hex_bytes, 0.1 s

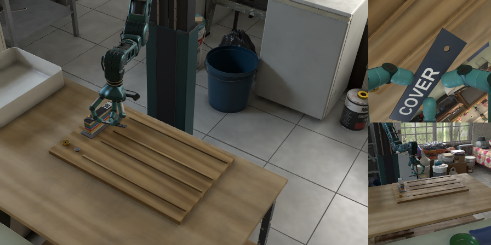R -246 1162 1382, -18 80 -57, -13 -60 -79, 39, tips 0 -31 136, 22 13 135, -22 13 136. Base. Camera 1326, 2 64 77, 100 -3 0

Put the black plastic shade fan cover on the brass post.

79182B7F17E979E93DD61800800800800800800800800800800800800
